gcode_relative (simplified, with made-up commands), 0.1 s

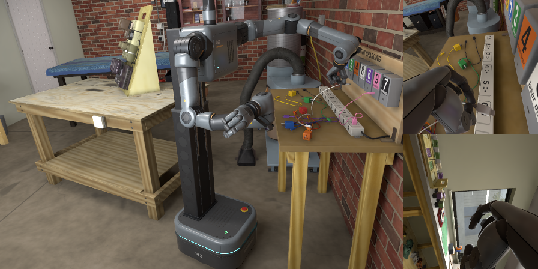R 385 -487 1055, -59 -65 -49, 45 -76 47, 16, tips 17 24 107, 26 69 109, 6 44 75, -13 40 67. L 590 393 1025, 32 19 -93, 80 -58 16, 0, tips 15 -39 107, 24 -49 109, 6 -45 63, -14 -43 56. Base. Camera 843 -1241 1438, -54 75 -39, 83 56 -8

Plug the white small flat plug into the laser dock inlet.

T2 G91 G1 X-0.7 Y-0.7 Z0.4 A-1.0 B0.0 C3.5 S0.0
